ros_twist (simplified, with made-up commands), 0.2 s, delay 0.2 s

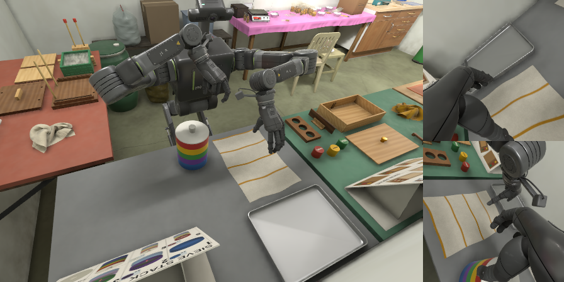R 334 -66 282, 0 -1 -100, 82 58 -1, 70, tips 15 5 124, 24 89 125, 6 89 125, -10 40 66, -22 39 59. L 540 52 178, 0 0 -100, -100 0 0, 96, tips 15 12 123, 21 -106 124, 4 -106 125, -13 -107 122, -28 -104 102. Base. Camera 952 -387 736, -62 32 -72, 41 91 5

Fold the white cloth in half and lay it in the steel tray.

right_twist: {linear: {x: -0.014, y: 0.013, z: 0.005}, angular: {x: -0.01, y: -0.01, z: 0.00}}
right_gripper: {position: 0.069}
right_thumb: {thumb_x: 0.000, thumb_y: 0.000, thumb_z: 0.000}
right_index: {index_x: 0.000, index_y: 0.000, index_z: 0.000}
right_middle: {middle_x: 0.000, middle_y: 0.000, middle_z: 0.000}
right_ring: {ring_x: 0.000, ring_y: 0.000, ring_z: 0.000}
right_little: {little_x: 0.000, little_y: 0.000, little_z: 0.000}
left_twist: {linear: {x: -0.013, y: 0.012, z: 0.006}, angular: {x: -0.01, y: 0.00, z: 0.00}}
left_gripper: {position: 0.096}
left_thumb: {thumb_x: 0.000, thumb_y: 0.000, thumb_z: 0.000}
left_index: {index_x: 0.000, index_y: 0.000, index_z: 0.000}
left_middle: {middle_x: 0.000, middle_y: 0.000, middle_z: 0.000}
left_ring: {ring_x: 0.000, ring_y: 0.000, ring_z: 0.000}
left_little: {little_x: 0.000, little_y: 0.000, little_z: 0.000}
cmd_vel: {linear: {x: 0.067, y: -0.079}, angular: {z: 0.10}}
